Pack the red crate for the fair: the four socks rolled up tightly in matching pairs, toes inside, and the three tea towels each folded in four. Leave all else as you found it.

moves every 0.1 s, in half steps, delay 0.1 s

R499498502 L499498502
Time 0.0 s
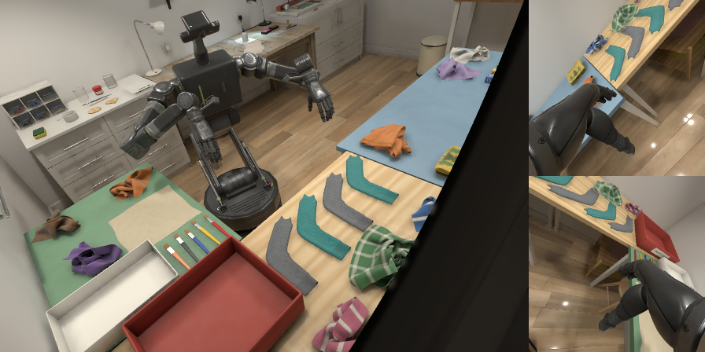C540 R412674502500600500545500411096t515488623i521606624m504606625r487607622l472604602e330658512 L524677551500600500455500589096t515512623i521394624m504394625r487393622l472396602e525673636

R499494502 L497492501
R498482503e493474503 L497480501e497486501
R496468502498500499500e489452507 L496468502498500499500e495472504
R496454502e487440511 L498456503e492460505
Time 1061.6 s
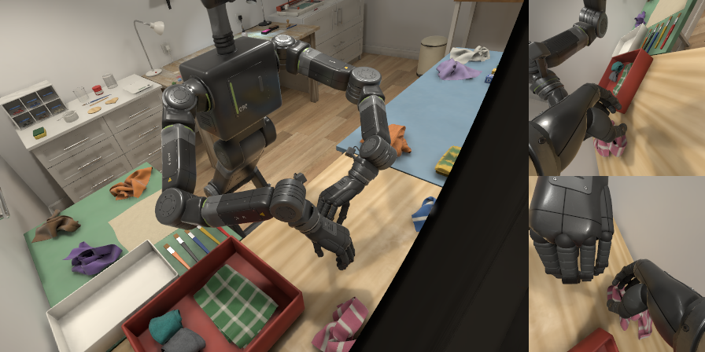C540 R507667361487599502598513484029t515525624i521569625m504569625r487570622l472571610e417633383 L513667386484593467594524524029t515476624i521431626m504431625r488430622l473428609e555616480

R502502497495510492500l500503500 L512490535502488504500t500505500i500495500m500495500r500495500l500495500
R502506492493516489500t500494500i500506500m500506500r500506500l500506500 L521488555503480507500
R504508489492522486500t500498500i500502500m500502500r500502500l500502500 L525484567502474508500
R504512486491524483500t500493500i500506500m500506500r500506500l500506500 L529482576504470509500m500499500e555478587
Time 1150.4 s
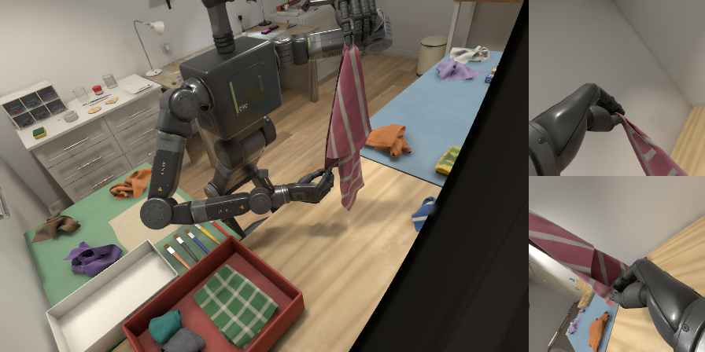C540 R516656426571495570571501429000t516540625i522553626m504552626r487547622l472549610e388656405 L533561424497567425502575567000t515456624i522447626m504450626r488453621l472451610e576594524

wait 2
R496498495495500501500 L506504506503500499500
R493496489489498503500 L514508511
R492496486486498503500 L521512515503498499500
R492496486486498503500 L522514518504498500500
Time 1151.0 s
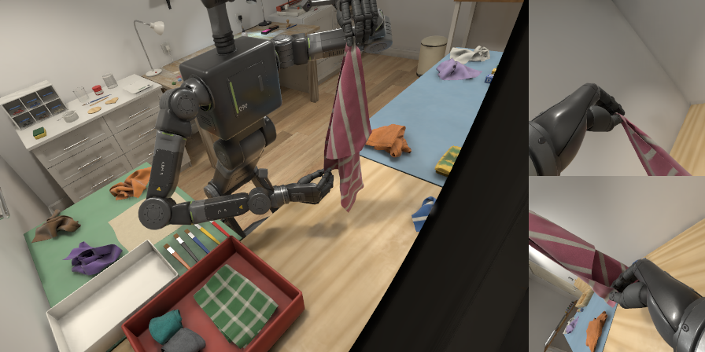C540 R516656425571499571571499429000t516540625i522553626m504552626r487547622l472549610e387654403 L534562425498568426503574568000t515456624i522447626m504450626r488453621l472451610e577594526

R490494485485498505500 L522514518504498500500
R490492485483498506500 L524516519504498500500
R490492482483500506500 L525520520506498501500
R491492480481500505500 L525520520506498501500e499502537
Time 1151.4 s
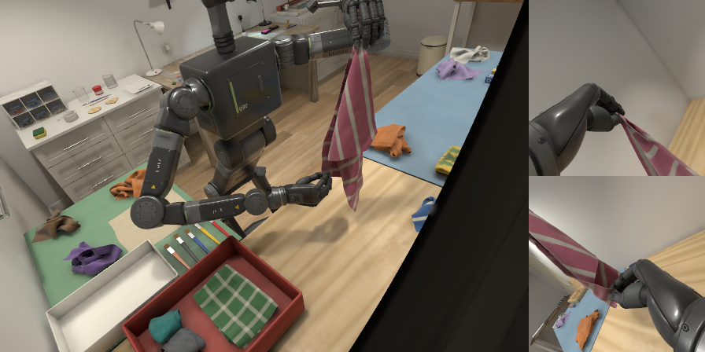C540 R514655421569509571572493431000t516540625i522553626m504552626r487547622l472549610e386648398 L539566428499570428501572570000t515456624i522447626m504450626r488453621l472451610e577596532

R491492480480498506500 L527522521507498500500
R492488481479498508500 L527524521507498500500
R492488481479498508500 L527528521507498500500
R491488480477498507500 L527530521507496500500
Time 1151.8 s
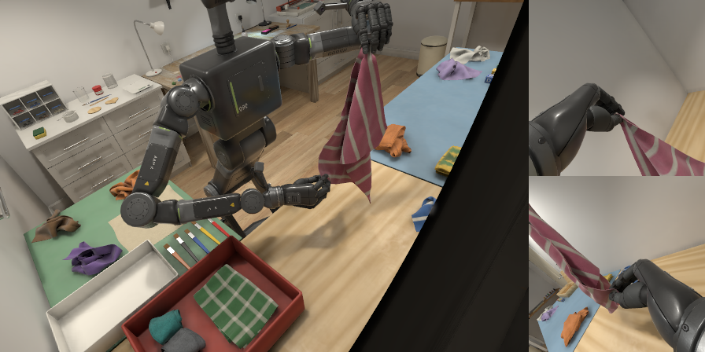C540 R512654417568523570573487433000t515540625i522553626m504552626r487547622l472549610e385640392 L545571433499573432500568573000t515456624i522447626m504450626r488453621l472451610e577597540

R491488480477496507500 L529528522506496501500
R491488480476496509500 L530526523506498501500
R491488480474498508500 L530528523507498500500
R492488479474498508500 L530532523507498500500
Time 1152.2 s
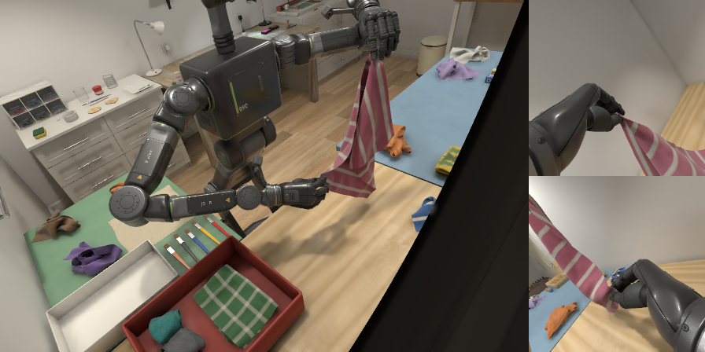C540 R510653413565538566575480437000t515540625i522553626m505552626r487547622l472549610e385628386 L551577437500576435498565576000t515456624i523447626m504450626r488453621l472451610e575600547

R494486480474498508500 L530534523507498500500
R494484480474498508500 L530534523507496500500
R494484483474498508500 L530534520509496501500
R494482483474498508500 L527536521509498501500
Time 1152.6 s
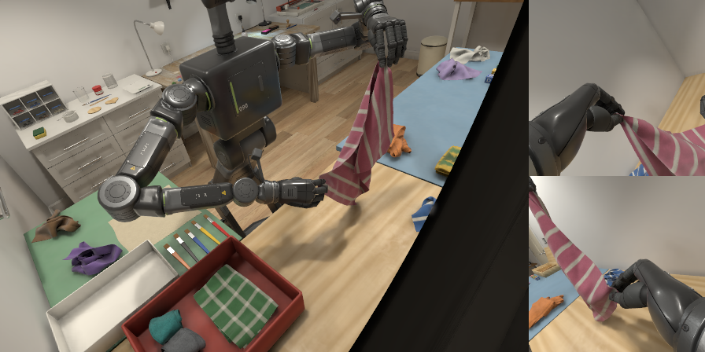C540 R509651408562554558577473443000t515540625i522553626m505552626r487547622l472549610e385617382 L558585442502580440497561580000t515456624i523447626m504450626r488453621l472451610e573602556

R496480484474496508500 L527538521509498501500
R497480482473496510500 L528540519507496500500
R499480483473498510500e513438489 L525540517507496500500
R499478486476498509500e514440492 L525542517507498500500
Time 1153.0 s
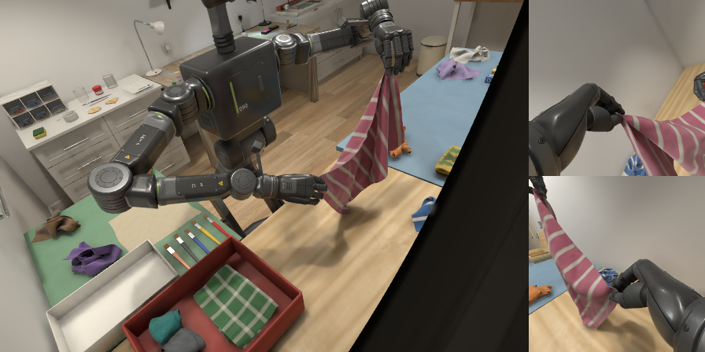C540 R508648403557567547580467450000t515540625i522553626m505552626r487547622l472549610e386605379 L564593446503583444495556583000t515456624i523447626m504450626r488453621l472451610e571603562

R500478488476498509500e513444494 L523542516507498500500
R502478489474498508500 L521542515507496500500
R503478488474498508500 L519542516509496501500
R503478488476498509500 L519540516509498501500
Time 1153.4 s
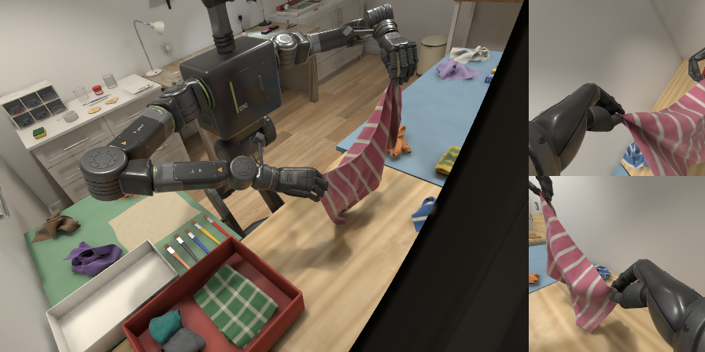C540 R508644400552578534583464457000t515540625i522553626m505552626r487547622l472549610e389594378 L570603450504586449493551586000t515456624i523447626m504450626r488453621l472451610e569603568

R502478489476498509500 L520540514507498500500
R502478489477498507500 L520540514507498500500
R503478490477498507500 L518538513507496500500
R503478490479498508500e514454504 L514538511506496501500
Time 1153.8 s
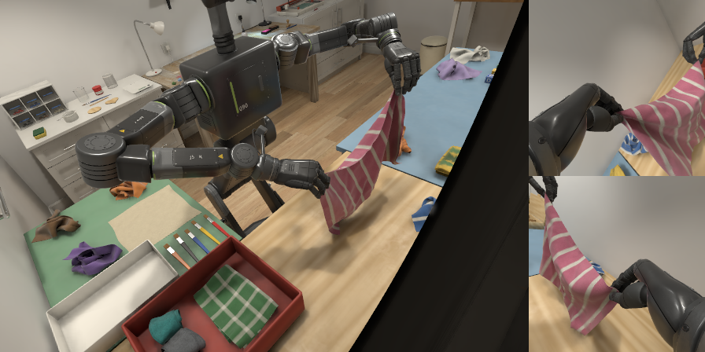C540 R508640397547586521586462465000t515539625i522553626m505552626r487547622l472549610e392584378 L574612453504589454491546588000t515456624i523447626m504450626r488453621l472451610e567603571

R502480492480498506500e517456506 L513536510504498500500
R504480493480498506500e514468504 L513536510504498500500
R505480496481498505500e512478503 L512532507505498499500
R505480496483498506500e512480503 L510534506507498500500
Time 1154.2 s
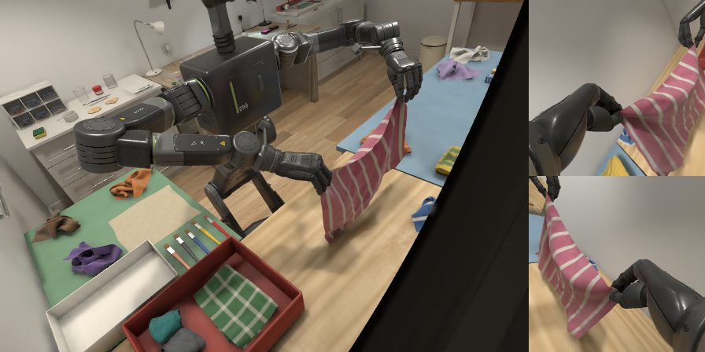C540 R509636395542591508588462472000t515539625i522553626m505552626r487547622l472549610e395576379 L577620456505590458489543590000t515456624i523446626m504450626r488453621l472451610e566604573

R505482496483498506500e512482503 L507530504
R505484496485498505500e512486503 L506528506504498500500
R505486496486500503500e511490502 L506526506504498500500
R504486498489500503500e509492501 L504522505504498500500
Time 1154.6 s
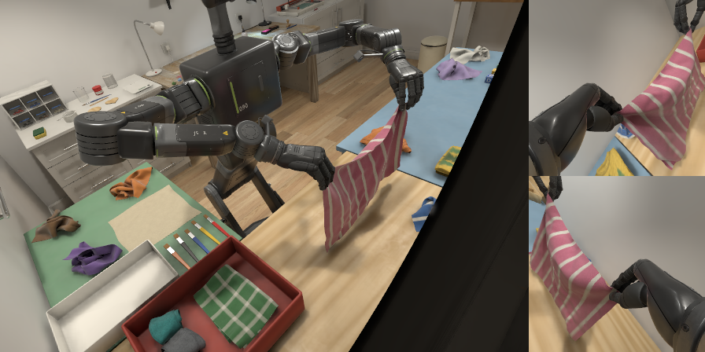C540 R510632393538592497590462478000t515539625i522553626m505552626r487547622l472549610e398573380 L579628457505592461488539591000t515456624i523446626m504450626r488453621l472451610e565604574

R503490499493498503500e504492500 L502512501
hold
hold
hold
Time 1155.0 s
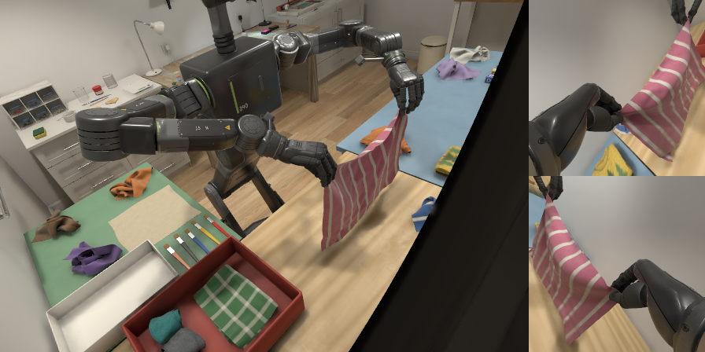C540 R511631393536593492591463481000t515539625i522553626m505552626r487547622l472549610e399571380 L580631458505593463487537592000t515456624i523446626m504450626r488453621l472451610e565605574

hold
hold
hold
L498496499
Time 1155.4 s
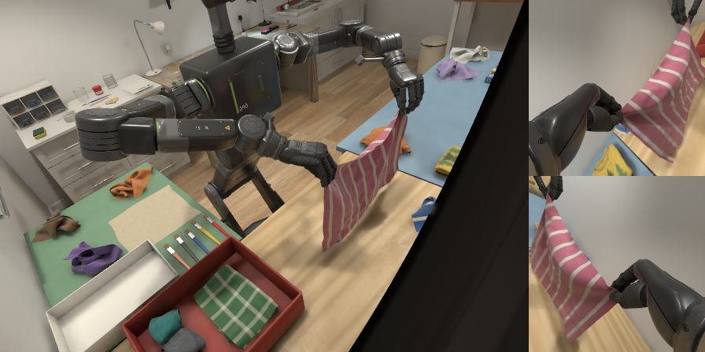C540 R511631393536593492591463481000t515539625i522553626m505552626r487547622l472549610e399571380 L580631458505593463487537592000t515456624i523446626m504450626r488453621l472451610e565605574

hold
hold
hold
hold
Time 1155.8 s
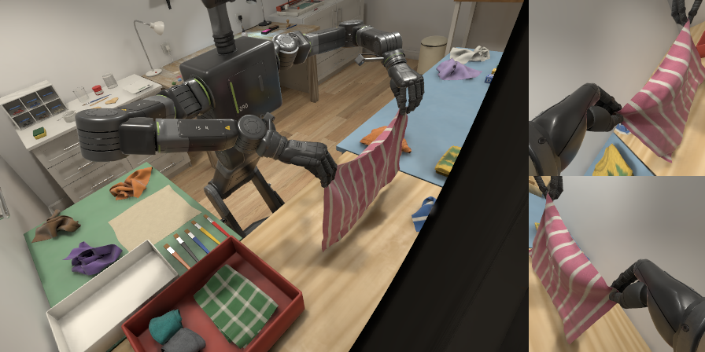C540 R511631393536593492591463481000t515539625i522553626m505552626r487547622l472549610e399571380 L580631457505593463487537592000t515456624i523446626m504450626r488453621l472451610e565605574

hold
hold
hold
hold
hold
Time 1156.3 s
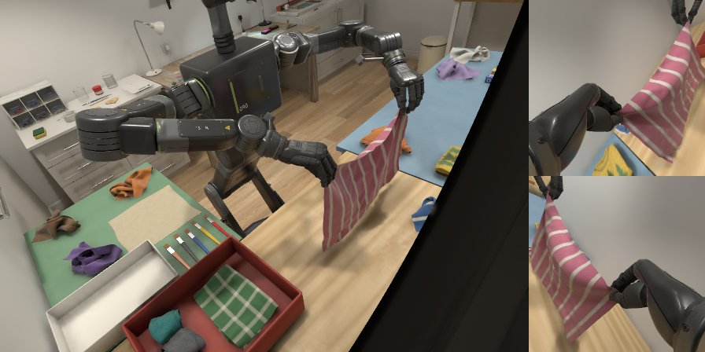C540 R511631393536593492591463481000t515539625i522553626m505552626r487547622l472549610e399571380 L580631457505593463487537592000t515456624i523446626m504450626r488453621l472451610e565605574

R492498505 L492498505503500499500
R488498509501500503500e493502500 L488496509504500500500
R482496515500500507500e492500502 L484494516506500501500
R479494520501498510500e491494504 L480494521509502501500
R477496523503498511500e491494504 L476496525511502502500
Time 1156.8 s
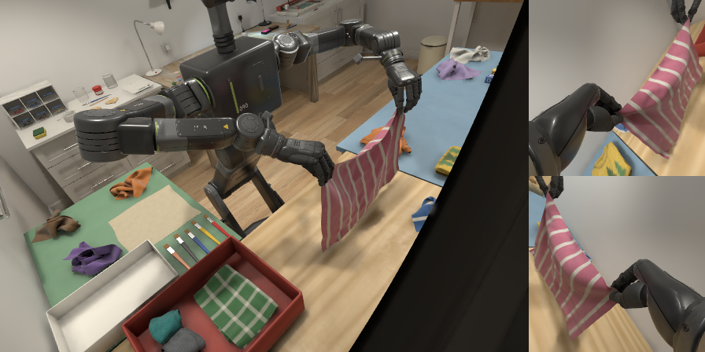C540 R509631395534594493592465481000t515539625i522553626m505552626r487547622l472549610e398572380 L578630459505594466487535593000t515456624i523446626m504450626r488453621l472451610e565604575

R476494525503498511500e491494504 L476494525511502502500
R475496527503498511500e492492505 L476496525512500500500
R475498527503498511500 L473498526513500501500
R474498524502498513500 L473498526512502503500
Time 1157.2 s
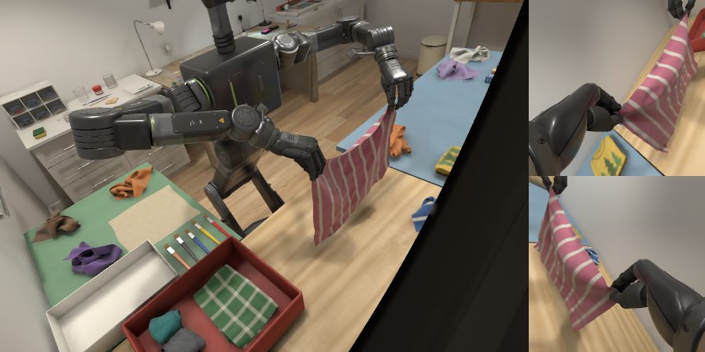C540 R504630400527596495594473482000t515539625i522553626m505552626r487547622l472549610e396570381 L574630465504596473488527595000t515456624i523446626m504450626r488453621l472451610e563602578

R476498525502496513500 L474496524511502502500
R476498525503496511500 L476496525511502502500
R475500527503496511500e498498503 L474498524511502502500
R476500525501498510500e496504500 L474500524512502500500
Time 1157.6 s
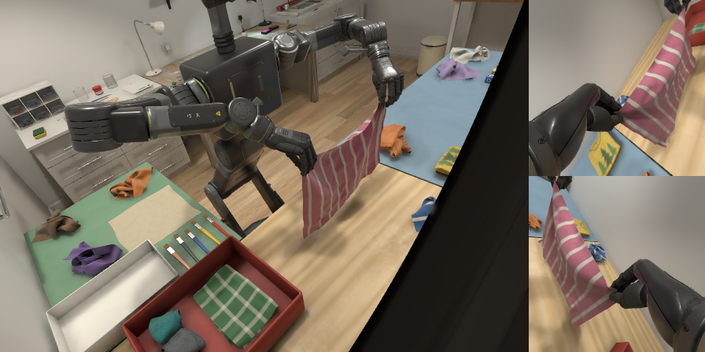C540 R498630406518598497597481483000t515540625i522553626m505552626r487547622l472549610e395567382 L568630471502598481488519597000t515456624i523446626m504449626r488453621l472451610e562600580

R476500525501498510500e497502501 L474500524512502500500
R476500525503496511500e498494503 L474502524511502502500
R476502525503496511500 L476502525511502502500
R478502524501496510500 L478502522511504502500
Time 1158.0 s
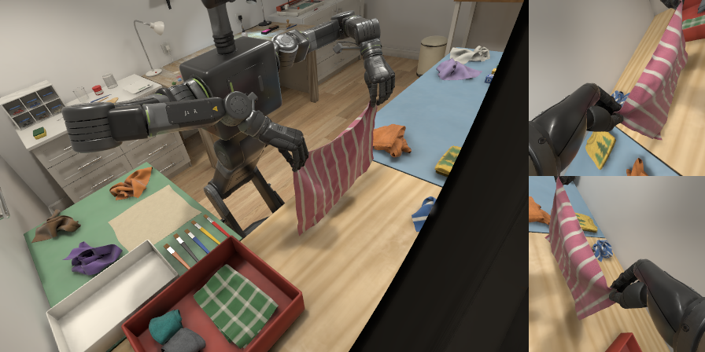C540 R493630411511599498598489485000t515540625i522553626m505552626r487547622l472549610e394567383 L563630476502599489490511599000t515456624i523446626m504449626r488453621l472451610e560598583

R480502521501496510500 L480502518509502501500
R485502517 L483500513508502502500
R489502510501500505500 L488500509506502501500
R495500504 L494500506
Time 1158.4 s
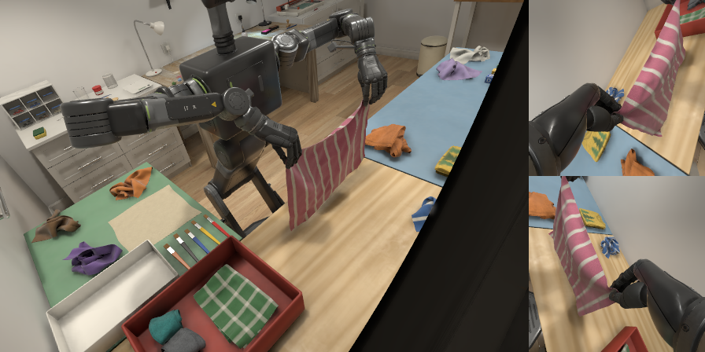C540 R489631416505600499599495488000t515540625i522553626m505552626r487547622l472549610e394566383 L558631481501600495491505599000t515455624i523446626m504449626r488453621l472451610e559597584

hold
hold
L499498497
hold
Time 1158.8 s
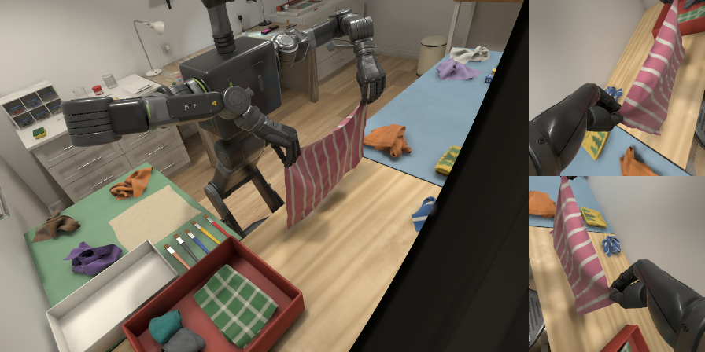C540 R488631417503600499599497487000t515540625i522553626m505552626r487547622l472549610e394565383 L558631482500600496492504600000t515455624i523446626m504449626r488453621l472451610e558596584

hold
R499500497
L499500497
R499500497
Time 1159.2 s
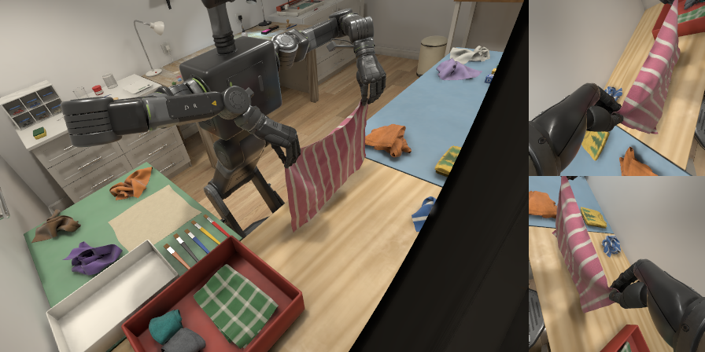C540 R488631417503600499599497487000t515540625i522553626m505552626r487547622l472549610e394565383 L558631482500600497492503600000t515455624i523446626m504449626r488453621l472451610e559597584

L501498498
L501498498
hold
hold
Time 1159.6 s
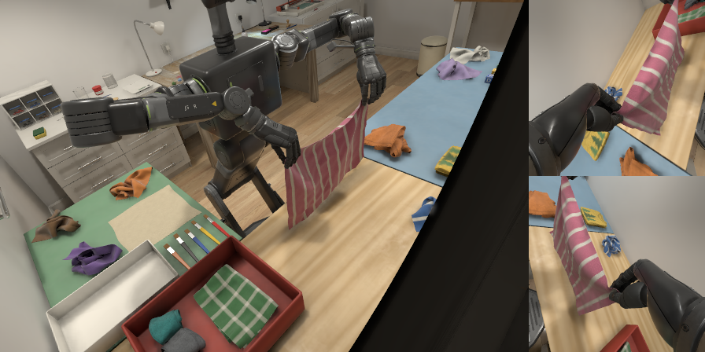C540 R488631417503600499599497487000t515540625i522553626m505552626r487547622l472549610e394565383 L558631482500600497492504600000t515455624i523446626m504449626r488453621l472451610e559597584

hold
hold
hold
hold
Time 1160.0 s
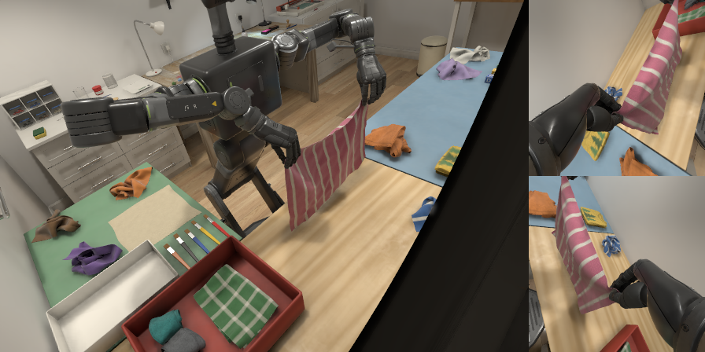C540 R488631417503600499599497487000t515540625i522553626m505552626r487547622l472549610e394565383 L558631482500600497492504600000t515455624i523446626m504449626r488453621l472451610e559597584

hold
hold
hold
hold
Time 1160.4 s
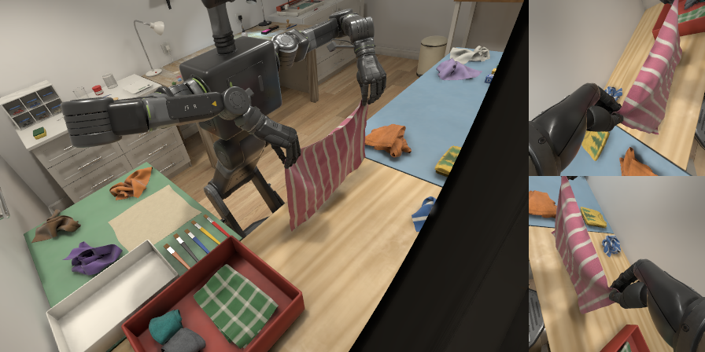C540 R488631417503600499599497487000t515540625i522553626m505552626r487547622l472549610e394565383 L558631482500600497492503600000t515455624i523446626m504449626r488453621l472451610e559597584

hold
hold
hold
R500506496 L502504497
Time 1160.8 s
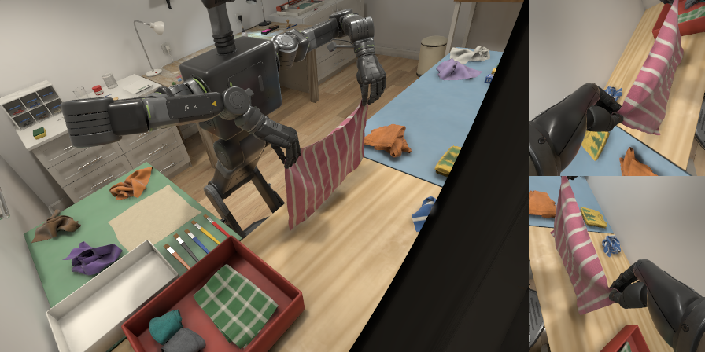C540 R488631417503600499599497487000t515540625i522553626m505552626r487547622l472549610e394565383 L558631482500600497492504600000t515455624i523446626m504449626r488453621l472451610e559597584

R505512491 L504512493
R509520489 L509520489
R512524484 L512524484
R513528482 L513528482
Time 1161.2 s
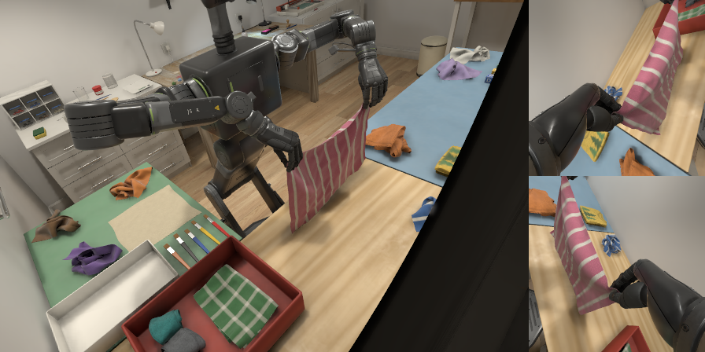C540 R490635415503600499599497487000t515540625i522553626m505552626r487547622l472549610e396566382 L559634480500600497492503600000t515455624i523446626m504449626r488453621l472451610e559597583

R516528481 L516528481
R517528480 L517526480
R518526478e519510492 L518526478
R518524478e517506494 L518526478
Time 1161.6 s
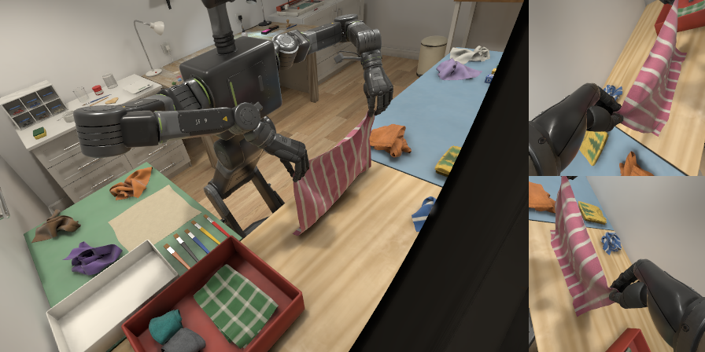C540 R493641411503600500599497487000t515540625i522553626m505552626r487547622l472549610e399570380 L563641476500600497492503600000t515455624i523446626m504449626r488453621l472451610e562601580

R518524478e517508494 L518524478
R519526476e519514492 L520524479
R521524477e519512492 L520524479
R518524478e517510494 L519524476
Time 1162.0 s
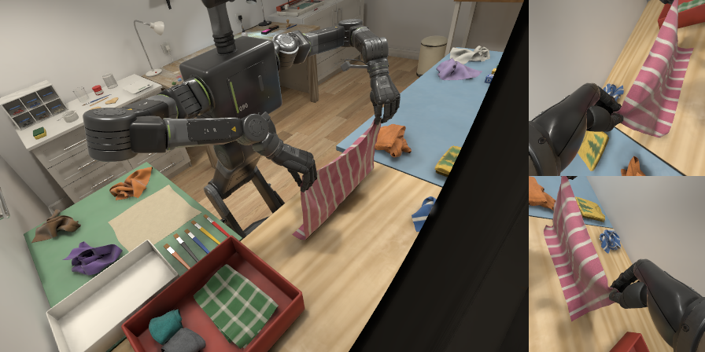C540 R498646406503600499599497487000t515540625i522553626m505552626r487547622l472549610e403571379 L567646472500600497492503600000t515455624i523446626m504449626r488453621l472451610e564604575

R518524478 L519522476
R519524476 L521522477e511510478
R521522477501502498500e514522492 L518522478
R519522476e512534491 L519522476
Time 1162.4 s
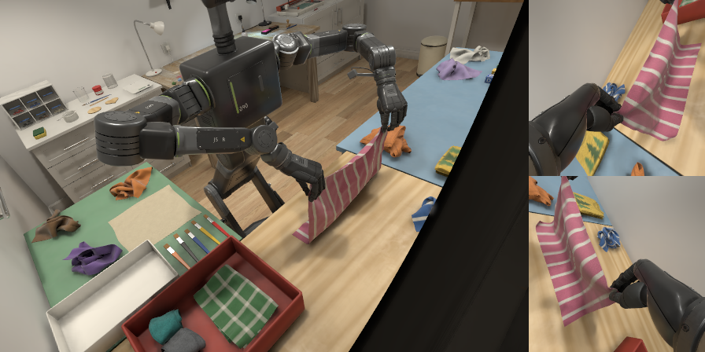C540 R502652402503600500599497487000t515540625i522553626m505552626r487547622l472549610e408574378 L572652467500600497492503600000t515455624i523446626m504449626r488453621l472451610e567608571

R519522476498502499500e512530491 L519524476
R518522478 L520522479
R518522478 L520522479498500499500
R518524478 L518522478
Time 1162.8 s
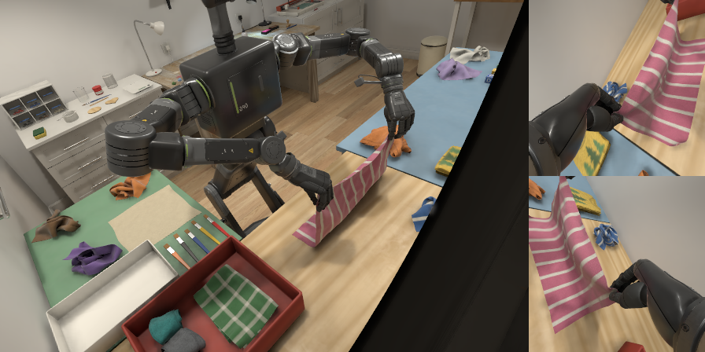C540 R507657397503600499599497486000t515540625i522553626m505552626r487547622l472549610e411579376 L576657462500600497492503600000t515455624i523446626m504449626r488453621l472451610e569611566

R518524478499502497500 L518522478498498499500
R518524478 L518522478
R518522478 L517522480498500499500
R517522480499500497500 L517522480
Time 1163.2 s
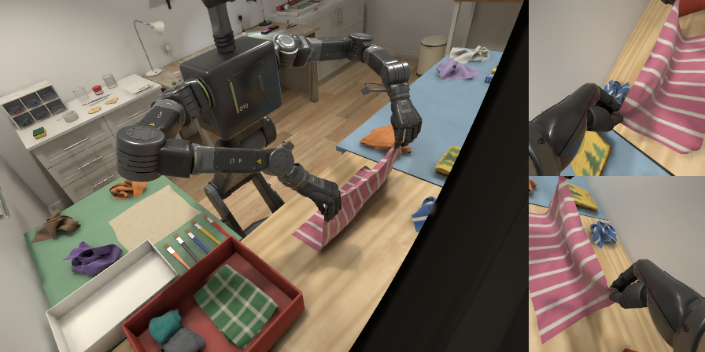C540 R511662392504600499599496485000t515540625i522553626m505552626r487547622l472549610e415583376 L581662457500600496491504600000t515455624i523446626m504449626r488453621l472451610e570614561

R517522480 L520524479498500499500
R518524478499502497500 L520524479497500498500
R518522478 L517522480
R516522481 L516520481
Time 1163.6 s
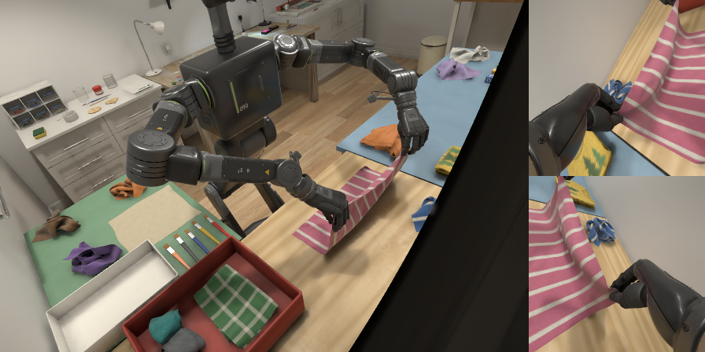C540 R515668387506600499599494485000t515540625i522553626m505552626r487547622l472549610e419586375 L585668452501600494492506599000t515456624i523446626m504449626r488453621l472451610e571618556

R514518485499500497500 L513516482498500499500
R510514487e513504501 L510514487
R506508490 L505508491
R503504495 L502502497
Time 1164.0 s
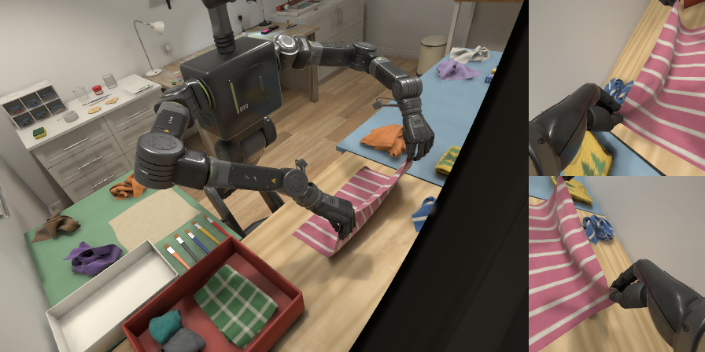C540 R519672384507600499599493485000t515540625i522553626m505552626r487547622l472549610e422589375 L588672449501600493492507599000t515456624i523446626m504449626r488453621l472451610e571621552

hold
R497498501
hold
hold
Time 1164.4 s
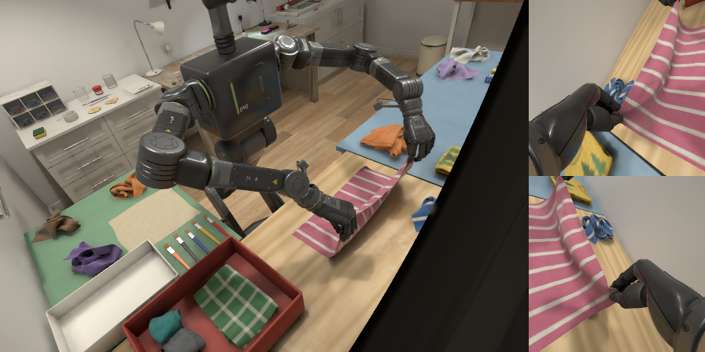C540 R519672383507600498599493484000t515540625i522553626m505552626r487547622l472549610e423589375 L589672449501600493492507599000t515456624i523446626m504449626r488453621l472451610e571622552

hold
R496498502
R496496502 L496498502
hold
hold
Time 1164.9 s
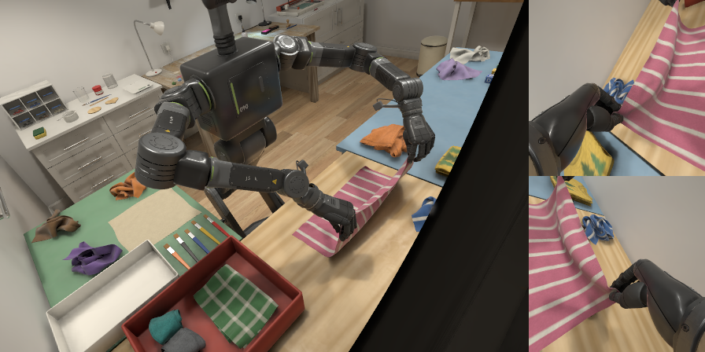C540 R519672384507600498599493484000t515540625i522553626m505552626r487547622l472549610e423589375 L589672449501600493492507599000t515456624i523446626m504449626r488453621l472451610e571622552

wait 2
R492498505501500498500 L494496506497500501500
R487498511500500496500 L488496512496500500500
R482496515500500493500 L481494519493500500500
R479494520498500492500 L477494523491500499500
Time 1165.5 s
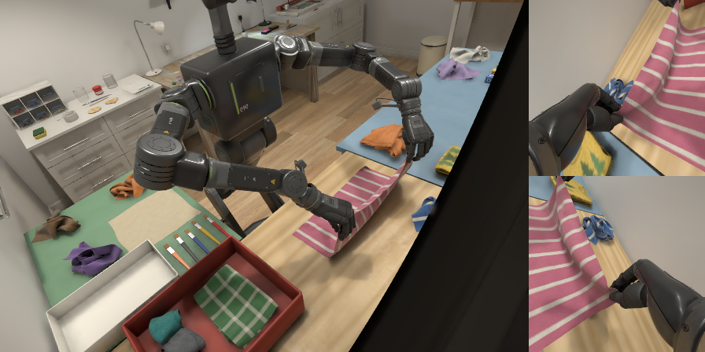C540 R518672384508600499598492484000t515540625i522553626m505552626r487547622l472549610e421590375 L588672450501600492492508599000t515456624i523446626m504449626r488453621l472451610e570621554

R475496522499500490500 L476496525489500498500
R475498522498500487500 L475498527489500498500
R474500524498500487500 L474500528488500500500
R474500524498500487500 L474500528487500499500
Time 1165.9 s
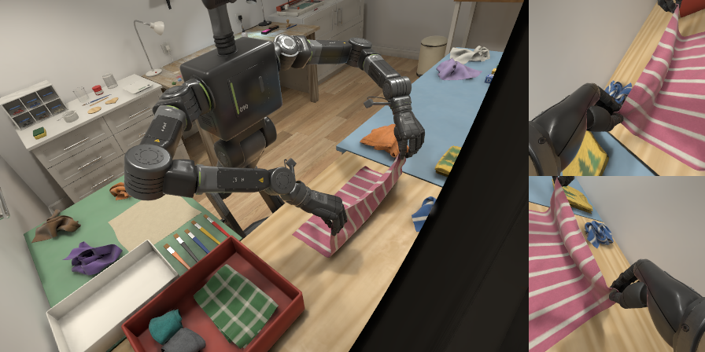C540 R514672389515599497598484484000t515540625i522552626m505552626r487547622l472549610e413596374 L583672455502599484492516598000t515456624i523446626m504449626r488453621l472451610e568619562

R474502524498500487500 L474502528487500499500
R473506526498500485500 L474504528487500499500
R473508526498500485500 L475508527485500498500
R472510523498500485500 L473510526484500500500
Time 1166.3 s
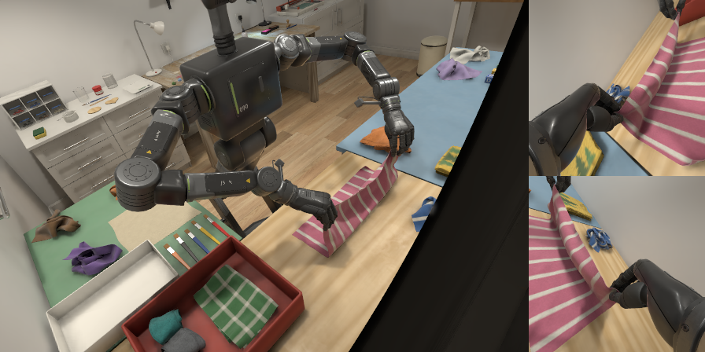C540 R509672394525597496596475485000t515540625i522552626m505552626r487547622l472549610e403604375 L578672460503597475492525596000t515456624i523446626m504449626r488453621l472451610e565616571

R475510522498500485500 L475510527486500501500
R475512522499500486500 L476512525487500499500
R476514521498500487500e467530515 L477516523487500499500
R476518521498500487500e469530516 L477520523487500499500
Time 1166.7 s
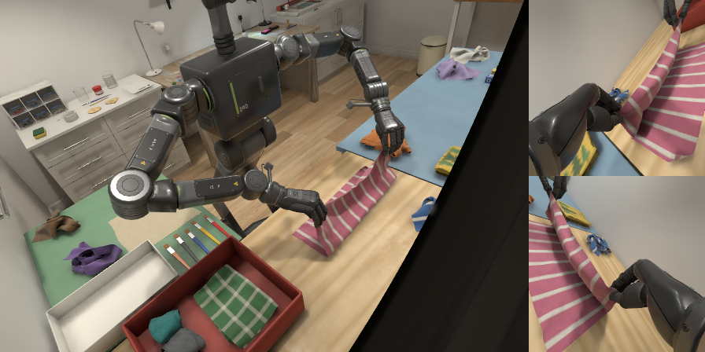C540 R504675399535593494592464485000t515540625i522552626m505552626r487547622l472549610e394613378 L573675466504593464492536593000t515456624i523447626m504449626r488453621l472451610e562612578

R479520520498500487500 L480520521488500500500
R481522516498500487500 L480522518488502500500
R482522515497500489500 L481520516489500498500
R484526516499500490500 L481524516489500498500
